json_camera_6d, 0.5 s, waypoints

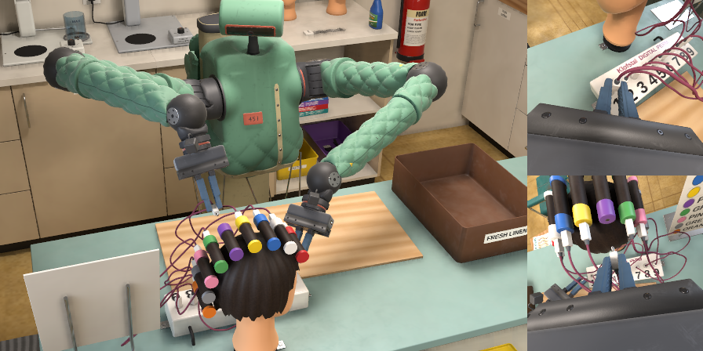R -110 64 1584, 28 96 -1, -94 28 -20, 12. L 79 198 1767, -35 90 -25, -89 -24 38, 12. Base. Camera 1210, 0 -85 -52
{"right": {"position": [-0.110, 0.064, 1.584], "rotation": [0.188, -0.063, -0.980, -0.940, 0.277, -0.198], "gripper": 0.012}, "left": {"position": [0.079, 0.198, 1.767], "rotation": [-0.285, -0.352, -0.891, -0.892, -0.242, 0.381], "gripper": 0.012}, "base": [0.000, 0.000, 0.000]}

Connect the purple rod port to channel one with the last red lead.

{"right": {"position": [-0.108, 0.067, 1.581], "rotation": [0.176, -0.063, -0.982, -0.942, 0.279, -0.187], "gripper": 0.000}, "left": {"position": [0.077, 0.200, 1.764], "rotation": [-0.286, -0.354, -0.891, -0.892, -0.240, 0.382], "gripper": 0.000}, "base": [0.000, 0.000, 0.000]}
